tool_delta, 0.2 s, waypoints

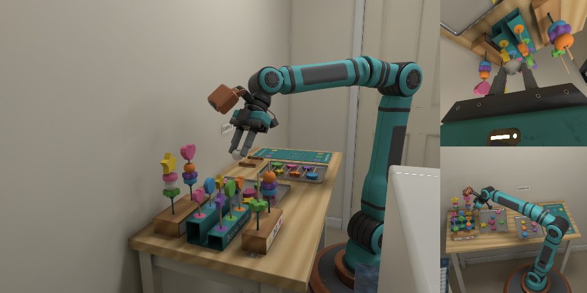R 44 216 845, -40 82 -40, 71 1 -70, 32. Camera 413, -1 23 97, 100 4 0

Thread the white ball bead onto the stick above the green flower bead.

R419601502475500466497
